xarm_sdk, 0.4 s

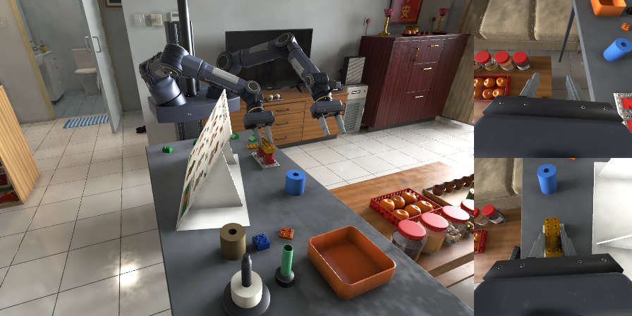R 678 64 74, 72 -10 -68, -14 -99 -1, 30. L 782 297 110, 72 -14 -68, -19 -98 0, 54. Base. Camera 1441 -416 483, -80 38 -47, 44 90 -2
right.set_servo_cartesian([678.2, 64.2, 73.8, -179.3, -46.9, -8.7])
right.set_gripper_position(234)
left.set_servo_cartesian([781.7, 297.0, 109.7, 179.9, -47.5, -10.9])
left.set_gripper_position(420)
base.move(0.0, 0.0, 0.0)

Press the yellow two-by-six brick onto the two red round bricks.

right.set_servo_cartesian([677.9, 63.9, 66.6, -179.3, -46.9, -8.7])
right.set_gripper_position(1)
left.set_servo_cartesian([781.9, 296.9, 109.4, 180.0, -47.5, -10.9])
